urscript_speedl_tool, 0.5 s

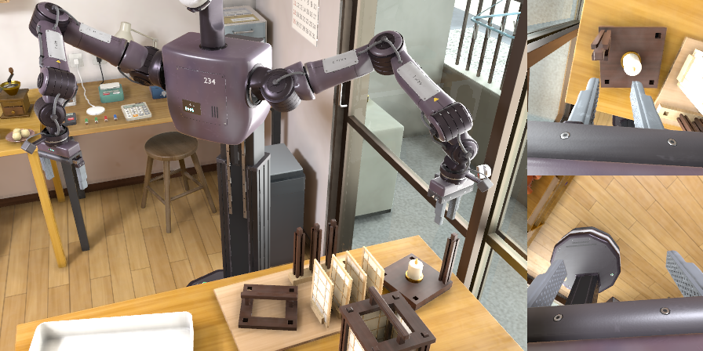R -551 803 1263, 0 100 0, -90 0 43, 110. L 464 836 1126, 1 100 0, -86 1 -51, 34. Base. Camera 1879, 0 53 85, 100 1 0

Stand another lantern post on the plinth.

speedl(in_tool([0.000, 0.001, 0.000, 0.00, 0.00, 0.00]), a=5) # right
rq_move(0) # right
speedl(in_tool([-0.145, 0.165, -0.002, -0.01, 0.00, 0.27]), a=5) # left
rq_move(176) # left
set_base([0.000, 0.000, 0.000])
